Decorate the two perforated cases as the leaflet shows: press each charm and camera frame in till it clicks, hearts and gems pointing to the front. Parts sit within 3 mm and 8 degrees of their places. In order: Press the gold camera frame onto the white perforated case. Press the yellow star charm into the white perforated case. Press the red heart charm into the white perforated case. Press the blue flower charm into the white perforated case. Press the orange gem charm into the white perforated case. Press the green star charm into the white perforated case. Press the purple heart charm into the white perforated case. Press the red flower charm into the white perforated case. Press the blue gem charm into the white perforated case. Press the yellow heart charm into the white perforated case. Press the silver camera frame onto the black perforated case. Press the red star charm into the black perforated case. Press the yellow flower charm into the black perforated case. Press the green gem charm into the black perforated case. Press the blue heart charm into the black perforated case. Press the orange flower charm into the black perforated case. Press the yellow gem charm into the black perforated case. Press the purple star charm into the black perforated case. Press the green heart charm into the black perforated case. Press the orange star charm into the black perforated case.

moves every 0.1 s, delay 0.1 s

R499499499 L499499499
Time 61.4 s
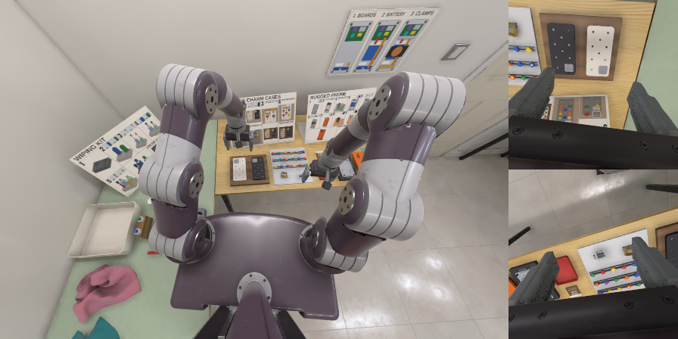C561 R564667322500600499400500507094e557545296 L481659359500600499400500506094e468552313

B501497501
B503490502
R501500499 B505481504
B507472507
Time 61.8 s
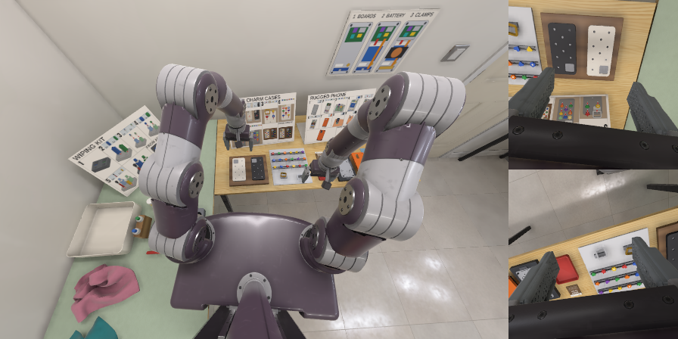C561 R565667322500600499400500507094e558545296 L482659360500600499400500506094e469552313

B510462509
L504499499 B513454510
B514448512
B516443513
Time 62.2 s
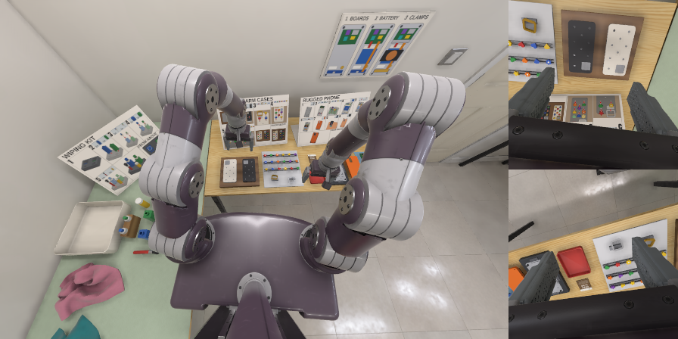C561 R565667322500600499400500507094e555545296 L482659360500600499400500506094e466552313

R500499499 B517439514
B518437514
B518435515
B518435515
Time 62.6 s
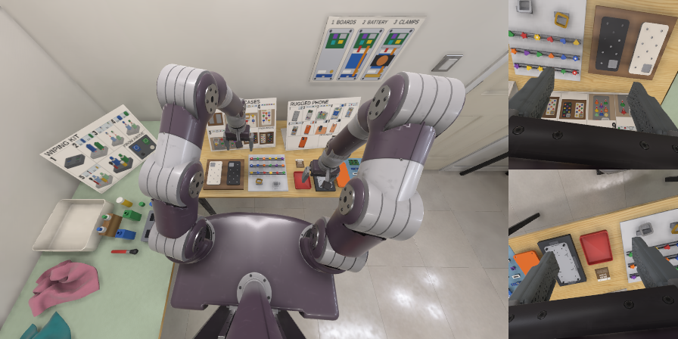C561 R565667322500600499400500507094e554545295 L481659360500600499400500506094e465552313

B517438514
B516441513
B514446512
B513451511
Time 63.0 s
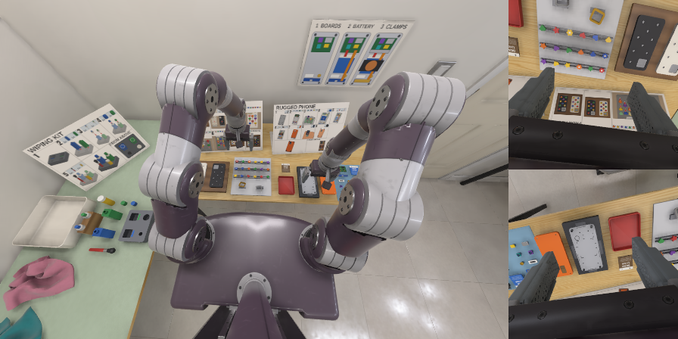C561 R564667322500600499400500507094e553545295 L481659359499600499400499506094e464552312

B511460510
B509468508
B507477505
B504486503
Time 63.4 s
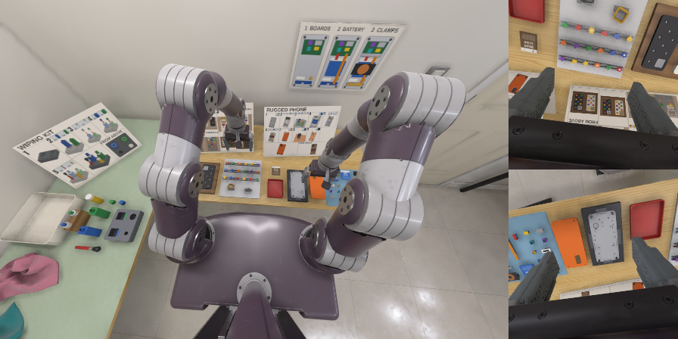C561 R564667322499600499400500507094e554545295 L480659359499600499400499506094e465552312

hold
hold
L496508497498502500460 B500500500
L496519496495504501460
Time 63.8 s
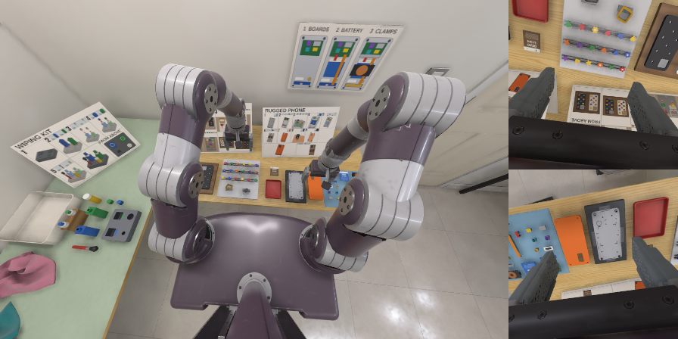C561 R564667322500600499400500507094e557545296 L481659359500600499400500506094e468552313

L495529495494505501460
L492535494494505501477
L486539491494505501500
L481542488495505500500
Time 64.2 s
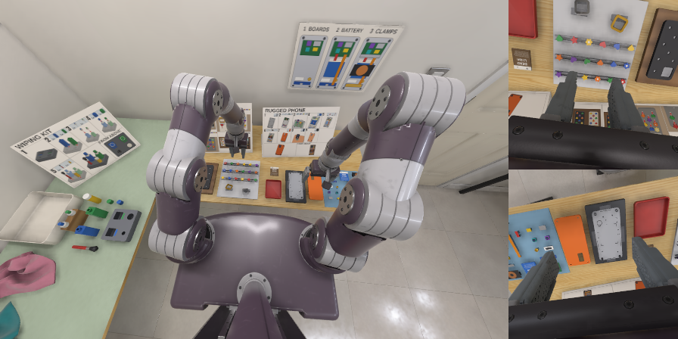C561 R564667322500600499400500507094e557545296 L477673357498599489401499514041e468560320

L479543485495505499500
L480542485494505499500
L481543484494505500500
L482542483495504499500
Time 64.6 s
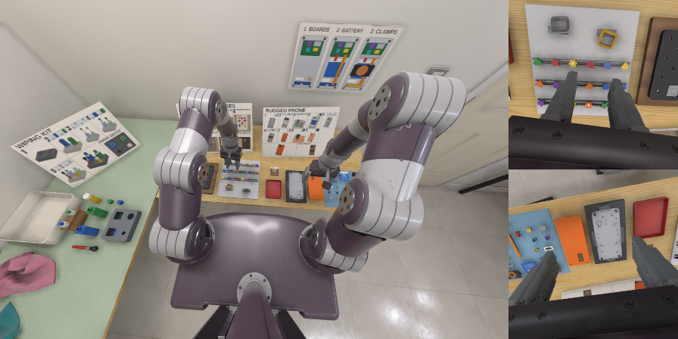C561 R565667322500600499400500507094e557545296 L469693351498598480402502521041e466574329

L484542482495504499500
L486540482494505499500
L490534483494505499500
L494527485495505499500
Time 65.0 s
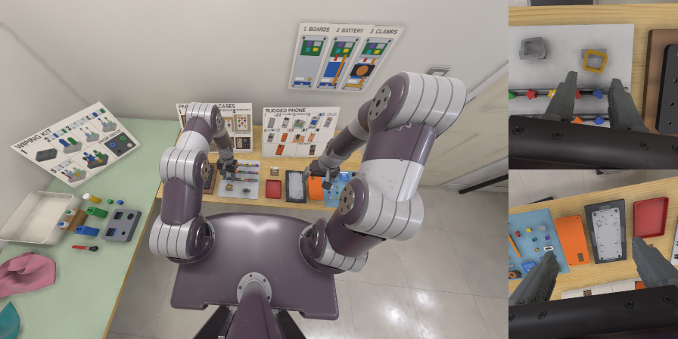C561 R564667322500600499400500507094e557545296 L463711344498595470404506528041e462589335

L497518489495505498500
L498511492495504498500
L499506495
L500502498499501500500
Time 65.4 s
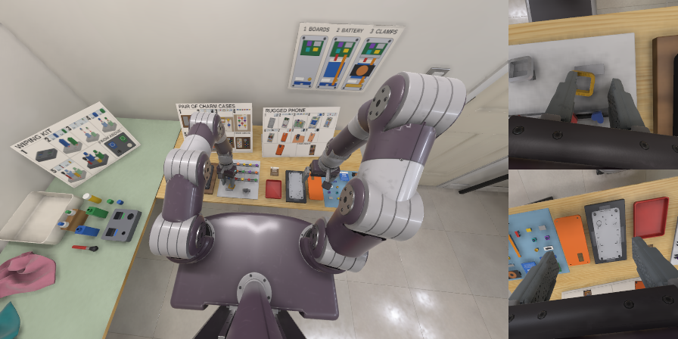C561 R564667322500600499400500507094e557545296 L462718340498593463406511533041e460599337

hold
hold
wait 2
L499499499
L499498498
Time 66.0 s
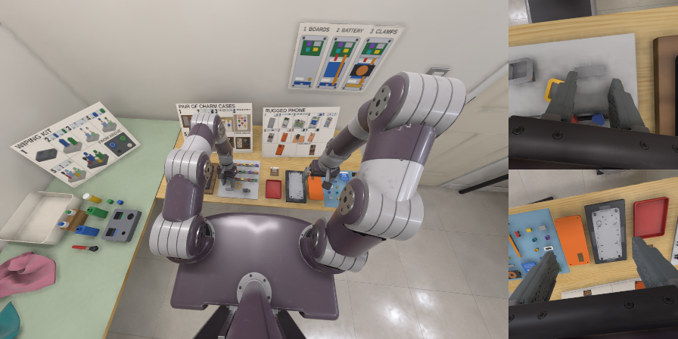C561 R564667322500600499400500507094e557545296 L462719340497593463406511534041e461600337

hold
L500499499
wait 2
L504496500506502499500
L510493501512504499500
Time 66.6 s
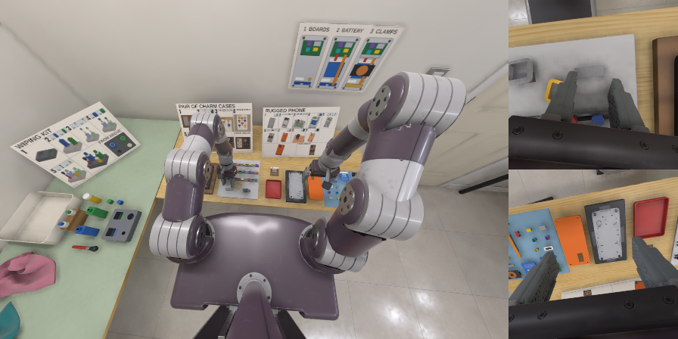C561 R564667322500600499400500507094e557545296 L461719339497593463406511534041e461600337

L518494501514504498500
L523498500514504498500
L522502500514505498500
L518504501514505498500
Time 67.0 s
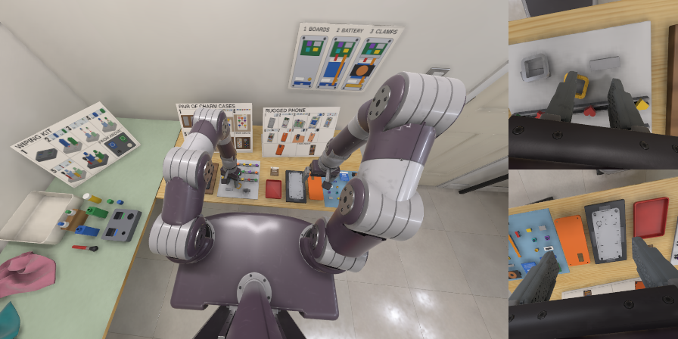C561 R564667322500600499400500507094e557545296 L469717340498598482409506541041e467593334

L512506501512504498500
Re500500499 L506506501508503498500e507503503
L502503500504501499500e503502505
L500501500
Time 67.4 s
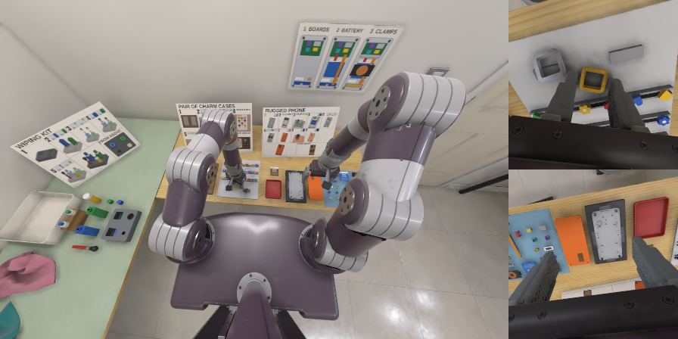C561 R564667322500600499400500507094e557545296 L474720341500600499412500547041e472593332

hold
hold
hold
L499504498
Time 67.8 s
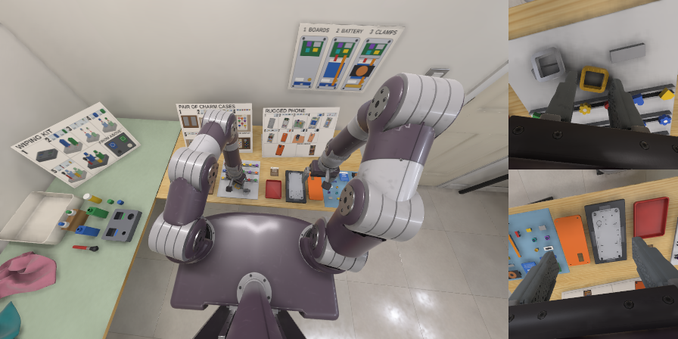C561 R564668322500600499400500507094e557546296 L474721341500600500412500547041e472594333

L499507498
L499506499
L499504499
L499502499
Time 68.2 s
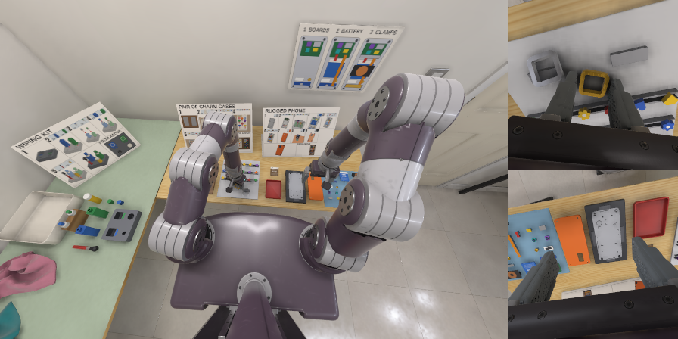C561 R564668322500600499400500507094e557546296 L474723341500600500412500547041e472596333

hold
hold
L500499499501501500460
hold
L500499500500500500500
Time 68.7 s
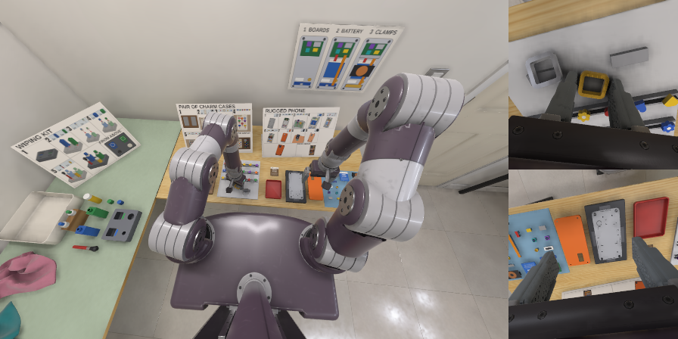C561 R564668322500600499400500507094e557546296 L474724341500600500412500548041e472597333

hold
hold
hold
hold
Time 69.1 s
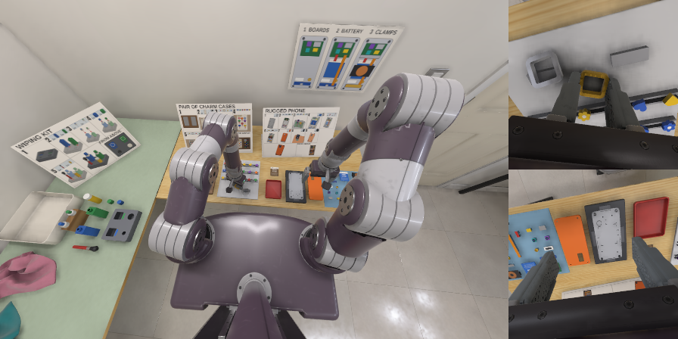C561 R564668322500600499400500507094e557546296 L474724341500600500412500548034e472597333

L499494499
L498489499
L491486502500497500500
L481485506500495500500
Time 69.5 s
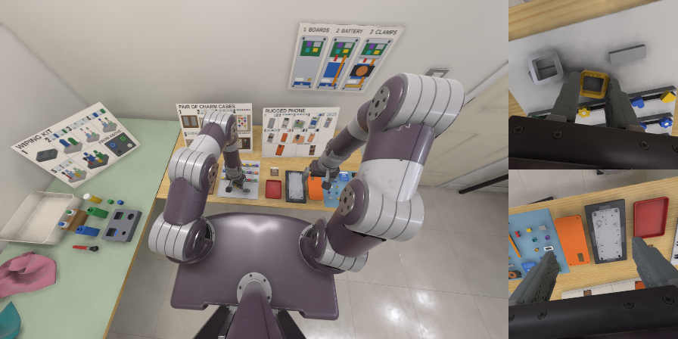C561 R564668322500600499400500507094e557546296 L474721341500600500412500548034e472595333

L469487510500494500500
L460489513500493500500
L453491516500493500500
L449493517500494500500
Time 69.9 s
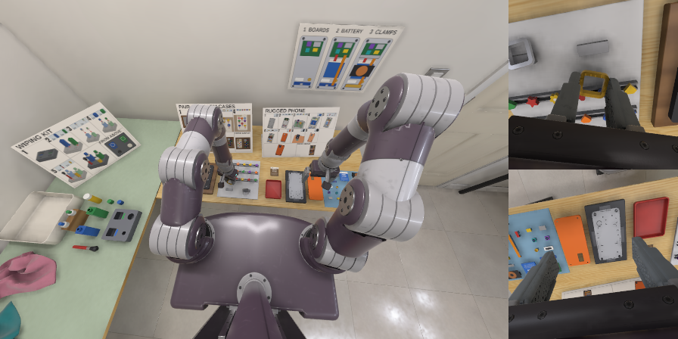C561 R564668322500600499400500507094e557546296 L462716345500600500408500539034e461589334

L447494518500494501500
L447495518500493501500
L447497519500493501500
L447498518500494501500
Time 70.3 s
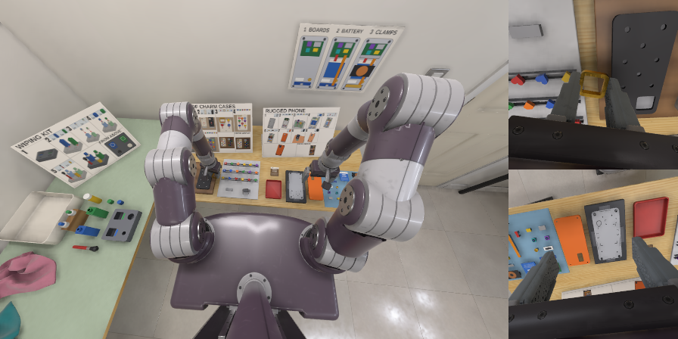C561 R565668322500600499400500507094e557546296 L440713353501600500405501530034e443589334

L447499518501494501500
L447500519501493501500
L449502518500493501500
L451503517500494501500
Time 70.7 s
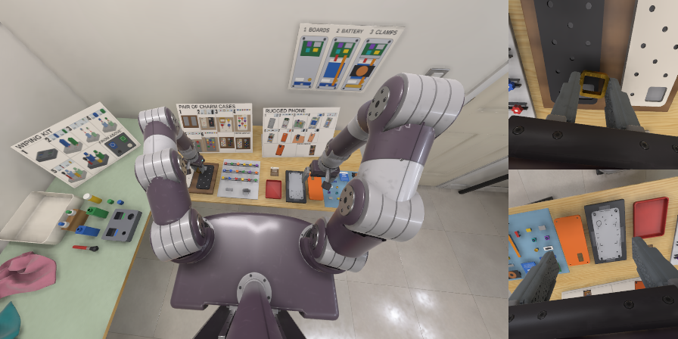C561 R565668322500600499400500507094e558546296 L417713362501600500402501521034e427593333

L459504514501494501500
L467505511501494501500
L477505508501495501500
L486504505501496501500
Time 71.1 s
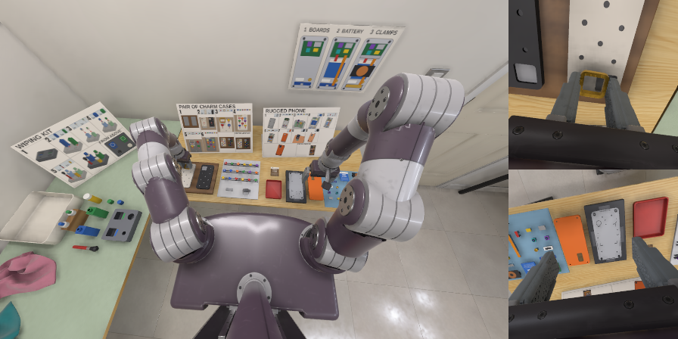C561 R565667322500600499400500507094e558546296 L399715368501600500401501512034e418602331

L494502502
L499500501
hold
hold
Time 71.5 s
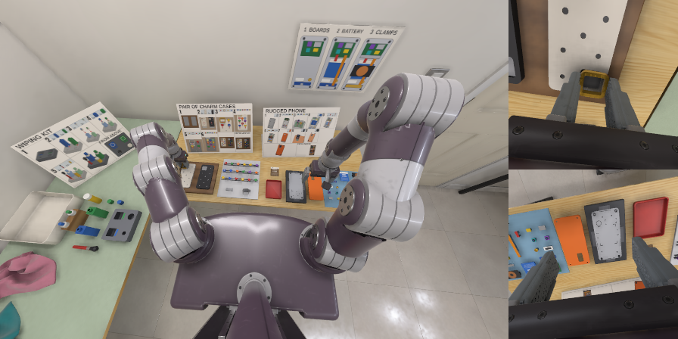C561 R565668322500600499400500507094e558546296 L395717370500600501400500508034e416606330

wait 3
L501499499
hold
hold
L503502499500499499500
L504504499
L503505499
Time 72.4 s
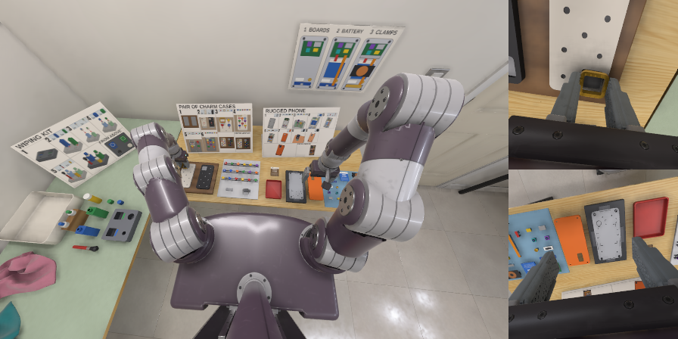C561 R565668322500600499400500507094e558546296 L396718370500600500400500507034e416606330

L501506500
L501508499
L501511499
L501511499
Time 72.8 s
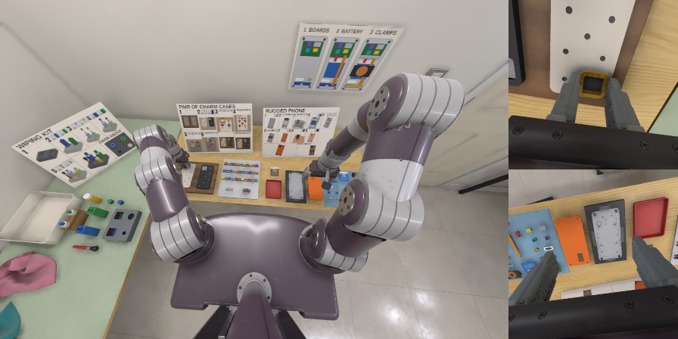C561 R565668322500600499400500507094e557546297 L396719371501600500400501507034e416609331

hold
L501508499
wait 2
L501504499
L501500498500500500510
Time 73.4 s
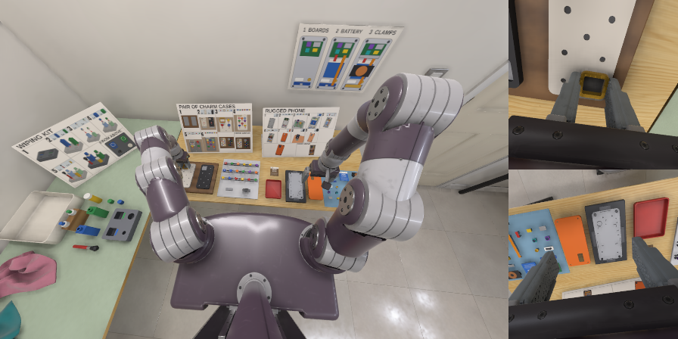C561 R564668322500600499400500507094e557546297 L396720371500600501400500507034e416610332

L501500498500500500506
L501499498
L501494498
L502490498500499500500
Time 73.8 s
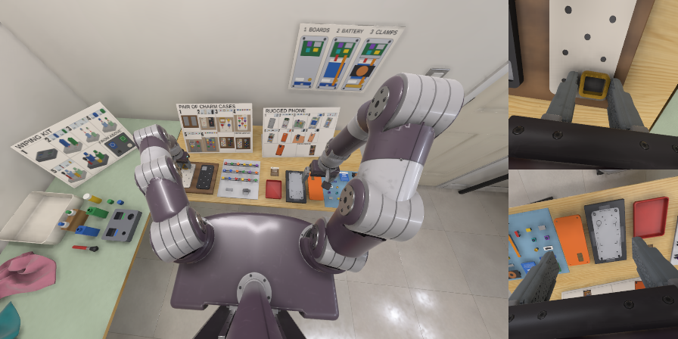C561 R565667322500600499400500507094e558546296 L396720370500600501400500507040e417608330

L509489500500492500500
L519491500500486499484
L529492501500483500500
L538493501500482500500
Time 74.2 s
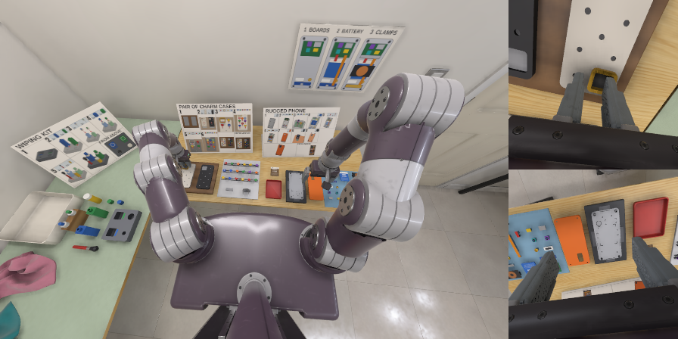C561 R565667322500600499400500507094e558546296 L400716370500600501400500496024e419604331

L545494502500482499500
L549495502500482499500
L550497502500483499500
L551498502500483499500
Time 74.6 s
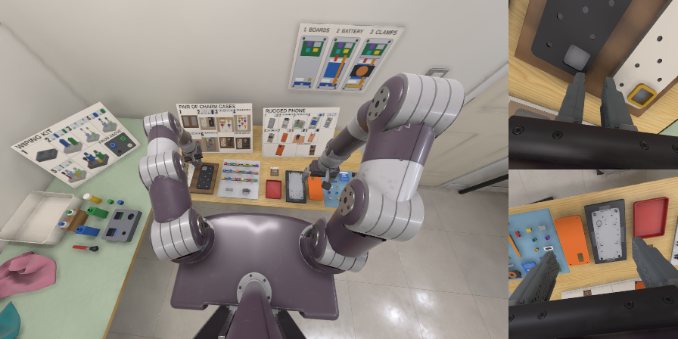C561 R565668322500600499400500507094e558546296 L419714371500600501405500469024e430598335

L551498502499482499500
L551499502499482499500
L551500501500482499500
L551500502500483499500
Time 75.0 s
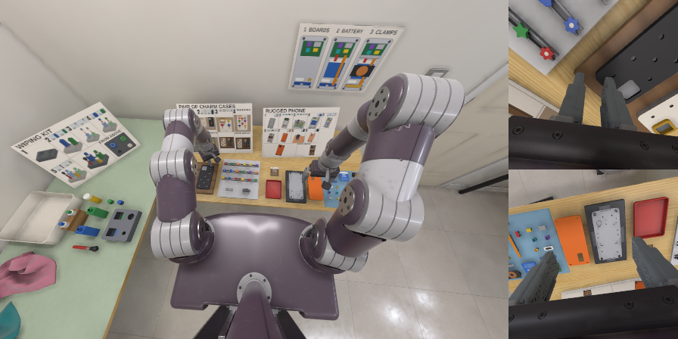C561 R565668322500600499400500507094e557546296 L441714372500600500417500444024e445596337

L551501502500483499500
L550502502500482499500
L549503502500482499500
L547504502500483499500
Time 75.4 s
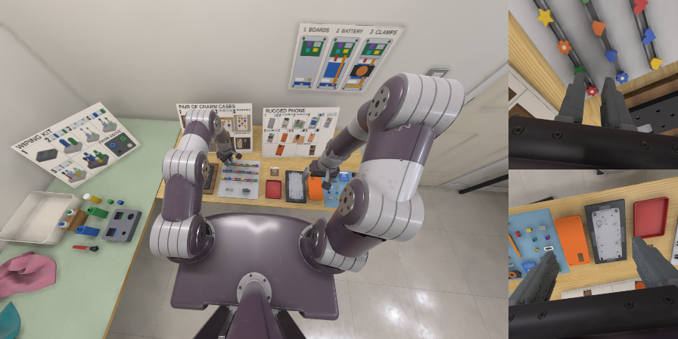C561 R564668322500600499400500507094e557546296 L463715373500600500435500424024e460597337

L540506502500483499500
L531506502501483499500
L521506500501485499500
L512505500500490499500
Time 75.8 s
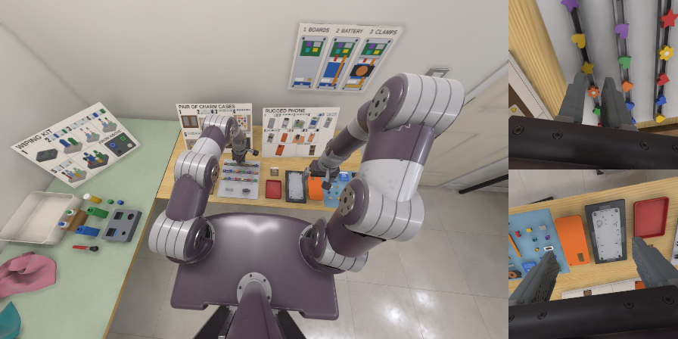C561 R564668321500600499400500507094e557546296 L480717374500600500458500409024e471602336

L506503500500495499500
L501502499
hold
L499499499500500500500
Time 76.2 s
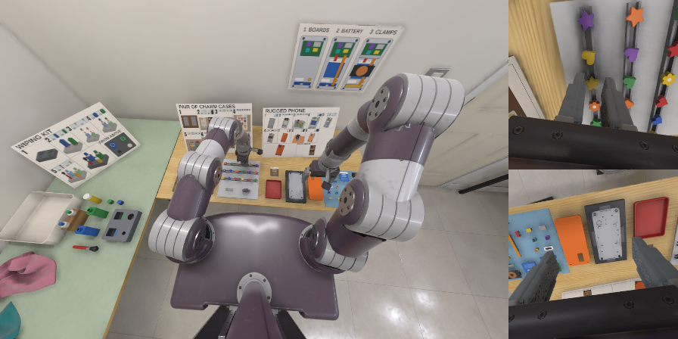C561 R564668321500600499400500507094e557546296 L484719375500600500467500406024e473605336

hold
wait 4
L499500499
hold
L499499499
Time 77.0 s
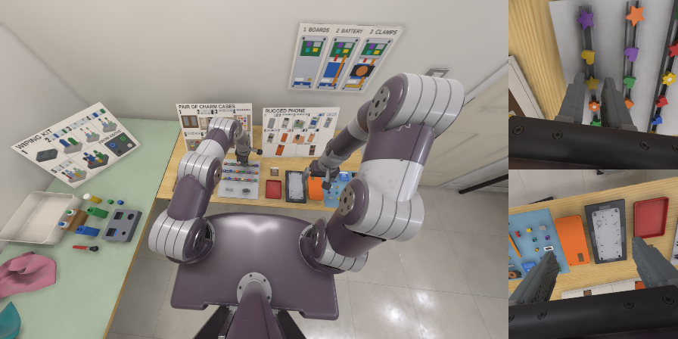C561 R564668322500600499400500507094e557546296 L483719375500600500467500406024e473605336

hold
hold
L500504500
L500508501
L500507500501501501500
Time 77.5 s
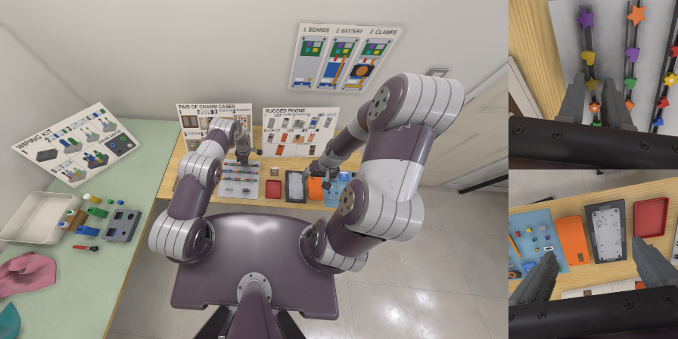C561 R564668322500600499400500507094e557546296 L483721375500600499467500406024e473606336

L499504499
hold
hold
L500499499500500499476
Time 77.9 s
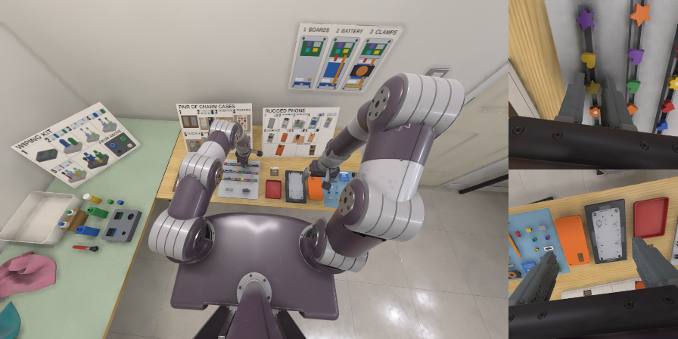C561 R564668321500600499400500507094e557546296 L483722375499600500466500406024e473608336

hold
hold
hold
L499498499
L499494499
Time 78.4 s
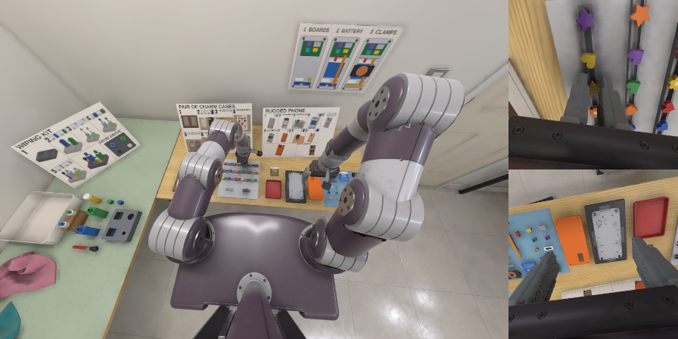C561 R564668321500600499400500507094e557546296 L484722375500600500466500406017e473608336

L498489499500499500500
L491487498500498500500
L481488498500497500500
L469490497500496500500
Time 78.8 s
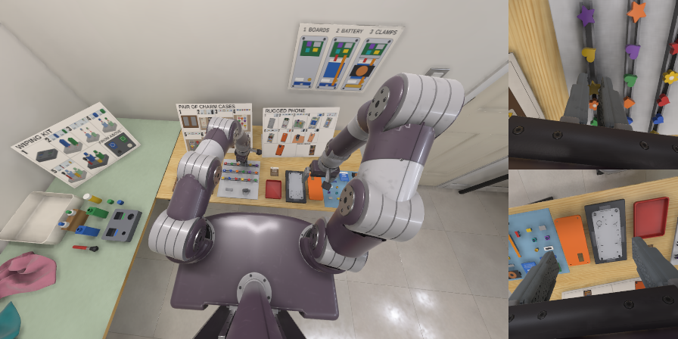C561 R564668321500600499400500507094e557546296 L482719375500600501467501406017e472604336

L461491496500496501500
L454492496500496501500
L450494496499495500500
L449496496499495500500
